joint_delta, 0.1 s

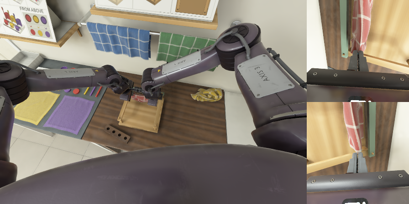R joints 89 11 -126 89 -58 -24 99, 513 -76 934, 37 -14 -92, 86 -31 40, 2. L joints 84 23 -118 85 -41 -19 39, 565 66 934, 37 -14 -92, -86 32 -40, 2. Torso joints 887. Base. Head -8 60. Camera 124 -9 1581, 49 -7 -87, -14 -99 0

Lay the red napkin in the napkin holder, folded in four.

R486486494500497478518501 L491514488521524475496501 B500500500
